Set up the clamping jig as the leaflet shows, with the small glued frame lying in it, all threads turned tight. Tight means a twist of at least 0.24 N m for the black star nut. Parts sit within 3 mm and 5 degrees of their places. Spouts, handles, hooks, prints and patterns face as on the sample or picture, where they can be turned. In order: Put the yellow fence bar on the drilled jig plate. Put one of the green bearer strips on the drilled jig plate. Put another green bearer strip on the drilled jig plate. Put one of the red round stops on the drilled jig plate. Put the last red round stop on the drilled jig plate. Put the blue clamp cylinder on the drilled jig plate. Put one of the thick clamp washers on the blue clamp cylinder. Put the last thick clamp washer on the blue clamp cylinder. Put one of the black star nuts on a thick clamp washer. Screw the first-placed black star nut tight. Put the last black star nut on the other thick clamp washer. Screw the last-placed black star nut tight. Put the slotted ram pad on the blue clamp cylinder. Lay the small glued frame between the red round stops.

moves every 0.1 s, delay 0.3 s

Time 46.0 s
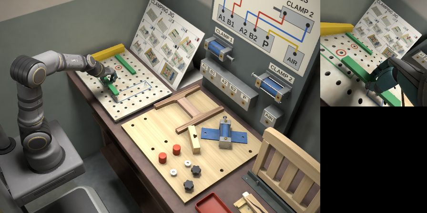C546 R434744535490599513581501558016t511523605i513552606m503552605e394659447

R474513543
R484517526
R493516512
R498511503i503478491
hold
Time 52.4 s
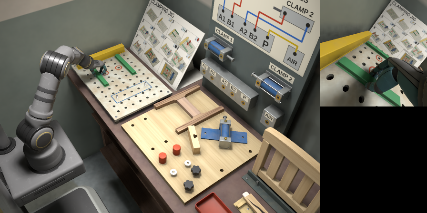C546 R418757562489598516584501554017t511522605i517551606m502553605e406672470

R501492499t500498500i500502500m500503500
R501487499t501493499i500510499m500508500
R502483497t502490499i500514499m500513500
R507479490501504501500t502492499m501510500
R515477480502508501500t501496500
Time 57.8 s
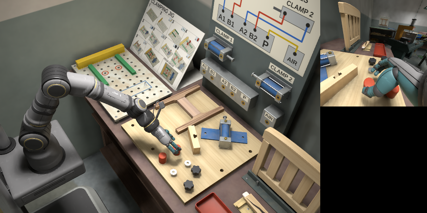C546 R513749443556580521534500406044t512511604i518567605m503567605e415666442

hold
hold
hold
R500500500
hold
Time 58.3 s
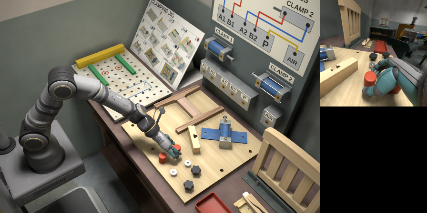C546 R513756443556580521534500406044t512511604i518567605m503567605e419668443

hold
Rt500505500i500495500m500496500
hold
Rt500505500i500495500m500496500
Rt500504500i500495500m500496500
Rt500504500i500495500m500496500
Rt500504500i500495500m500496500
Rt500504500i500495500m500496500
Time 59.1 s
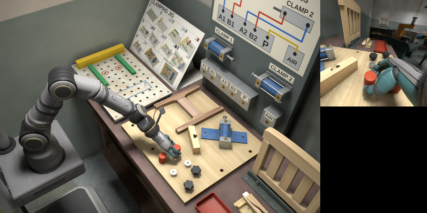C546 R513756443556580521534500406036t512515604i518563605m503563605e419668443

Rt500499500i499500500m500496500
Rm500496501
Rt501504499i500496499m501500500
Rt501513498i500490498m500498499
Rt501516496i500488497m500497498
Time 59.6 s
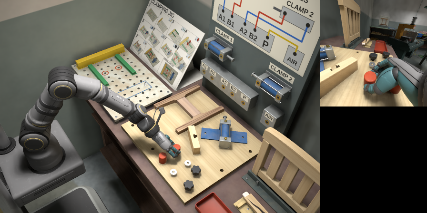C546 R513756443556580521534500406028t512518605i518559606m503558605e419668443

R500499500m500496498
R500496500i499489497m500495498
R500492500t502515497i499488497
R500489500m500495499
R500485500t502516496
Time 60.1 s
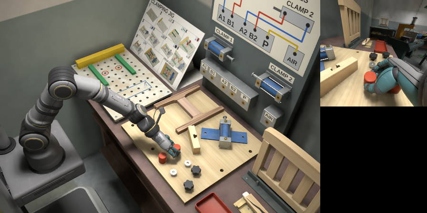C546 R513756443556580521534500406025t512520604i518558605m503558605e419668443

R500482500
R497479506500499500500t502519495i499487496
R492477517500497500500t503520494i499485496m501494498
R484478533500494500500
R476483547500492500500
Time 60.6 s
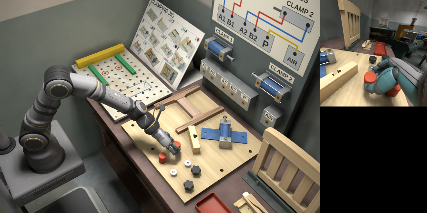C546 R513751443556580521534500406025t512519604i518558605m503557605e416667442

R471488556499490500500t502520494m500494498
R469493561499490501500
R468495563500489501500
R468497563500489501500
R467498563500489501500
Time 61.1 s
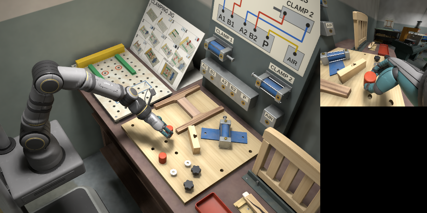C546 R504743460554580526543500410025t513520604i517558606m503557605e408663443

R468498563500489501500
R468498563500490501500
R468498563500490500500
R468498563500489500500
R468498563500489500500e505505514
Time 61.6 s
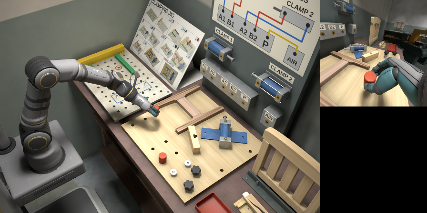C546 R490742487549581534557500418025t513520604i517558606m503557605e403662447

R468497563500489501500e508507515
R468498562500489501500
R468498562500489501500
R468498563500489500500
R468497563500489500500
